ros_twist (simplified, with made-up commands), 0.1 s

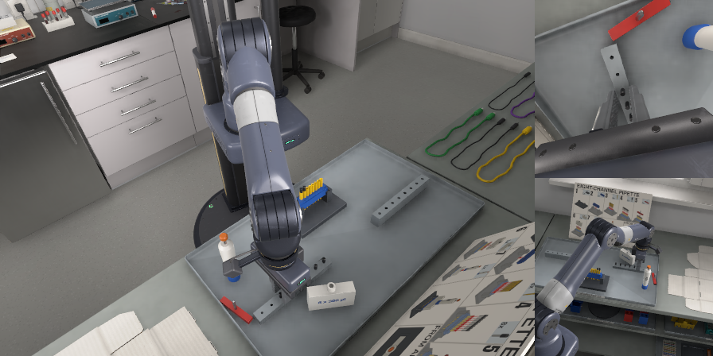R 653 -166 36, -1 0 -100, -97 -26 1, 20. Base. Camera 990 -292 669, -69 25 -68, 41 91 -8

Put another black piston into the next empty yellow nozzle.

twist: {linear: {x: 0.000, y: 0.000, z: 0.000}, angular: {x: 0.00, y: 0.00, z: 0.00}}
gripper: {position: 0.000}
cmd_vel: {linear: {x: 0.000, y: 0.000}, angular: {z: 0.00}}
